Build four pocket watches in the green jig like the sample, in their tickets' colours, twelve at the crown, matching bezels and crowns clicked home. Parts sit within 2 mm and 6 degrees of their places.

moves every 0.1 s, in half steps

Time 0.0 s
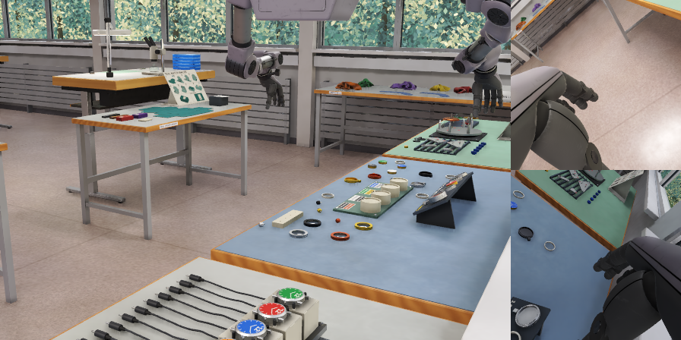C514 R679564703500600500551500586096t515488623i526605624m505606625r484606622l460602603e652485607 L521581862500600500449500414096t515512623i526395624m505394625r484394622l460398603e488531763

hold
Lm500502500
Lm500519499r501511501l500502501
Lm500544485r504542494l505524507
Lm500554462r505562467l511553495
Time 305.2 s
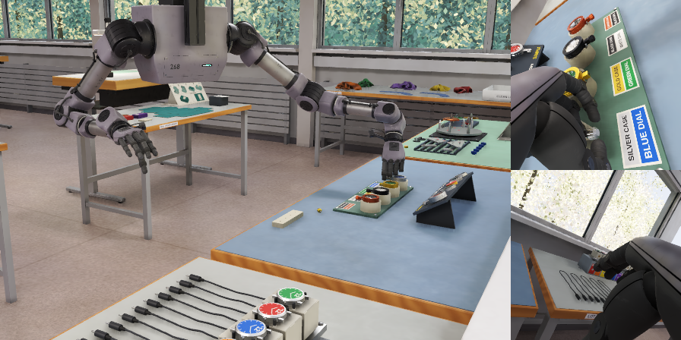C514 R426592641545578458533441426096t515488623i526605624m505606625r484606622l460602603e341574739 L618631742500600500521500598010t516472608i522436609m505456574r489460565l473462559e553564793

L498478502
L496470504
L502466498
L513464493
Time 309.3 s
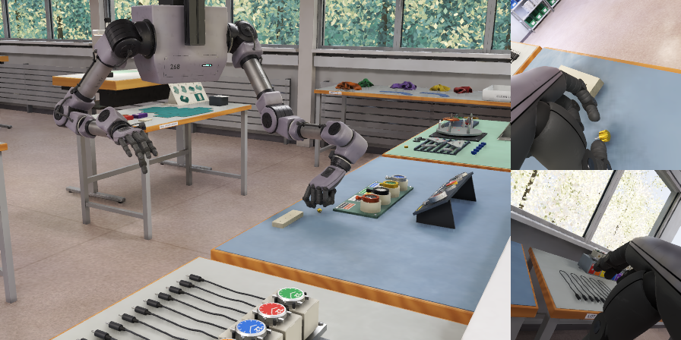C514 R426592641545578458533441426096t515488623i526605624m505606625r484606622l460602603e341574739 L551637673499600500585500552012t516472608i523435609m505456574r489460566l473462559e520577739

L498524504
L500514500
L502506498
L500502498
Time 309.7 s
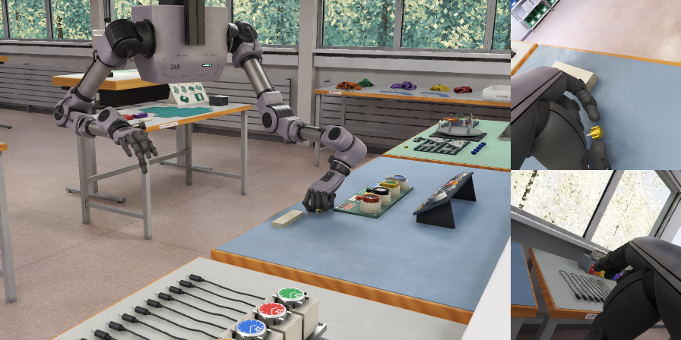C514 R426592641545578458533441426096t515488623i526605624m505606625r484606622l460602603e341574739 L551640673499600500585500552012t516472608i523435609m505456574r489460566l473462559e520576739

hold
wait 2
Lt500498500i500502500
Lt500495500i500505500
hold
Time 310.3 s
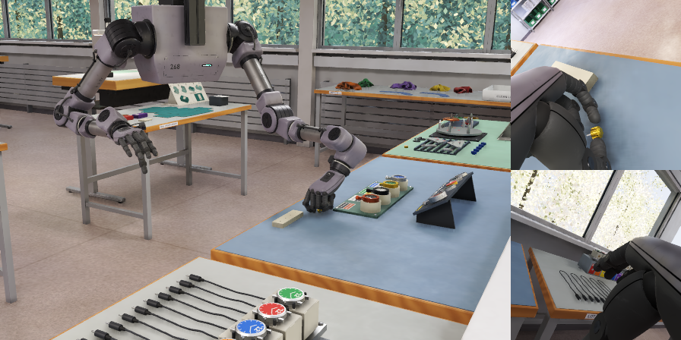C514 R426592641545578458533441426096t515488623i526605624m505606625r484606622l460602603e341574739 L551640673500600500585500552007t516469608i522438610m505456574r489460566l473462559e520576739

Li500505500
Lt500498500i500505500
Lt500498500i500505500
Lt500497500i500505500
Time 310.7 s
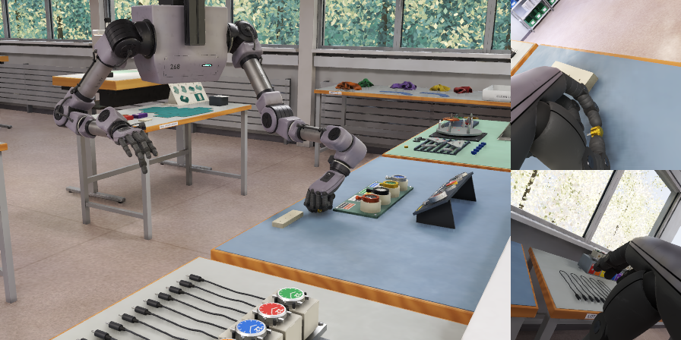C514 R426592641545578458533441426096t515488623i526605624m505606625r484606622l460602603e341574739 L551640673500600500585500552002t516467608i522443610m505456574r489460566l473462559e520576739

Lt500500499i500501499r500500499
Lt501497498i500503497m500500498r500499498l500500499
Lt501494497i500505496m500500497r500500497l500500497
Lm500500497r500500497
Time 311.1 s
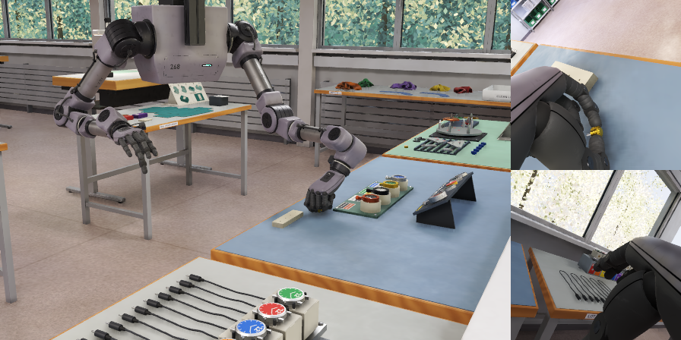C514 R426592641545578458533441426096t515488623i526605624m505606625r484606622l460602603e341574739 L551640673500600500585500552001t516466608i522444609m505456572r489460564l473462557e520576739

Lt501494498i500506498m500500497r500500497l500500498
Lm500500497r500500497l500500498
Lt501494498m500500497r500500497l500500498
Lt501493498i500506497m500500497r500500497l500500498
